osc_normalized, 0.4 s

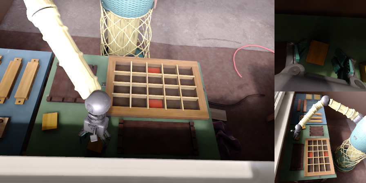R 966 -325 58, 30 -17 -94, -48 -88 0, 86. Camera 1185 -270 836, -48 19 -86, 21 97 10

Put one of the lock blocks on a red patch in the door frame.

[0.036, 0.003, 0.004, -0.002, -0.012, -0.001, -0.53]
